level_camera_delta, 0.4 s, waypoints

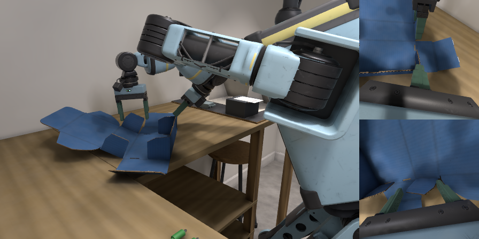R -173 288 965, 9 100 0, -99 9 8, 86. L -10 266 942, -63 75 21, 32 0 95, 0. Base. Camera 359, 0 30 96, 100 0 0

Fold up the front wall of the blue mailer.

R520489499500500500499 L499510501500500498501 B500500500
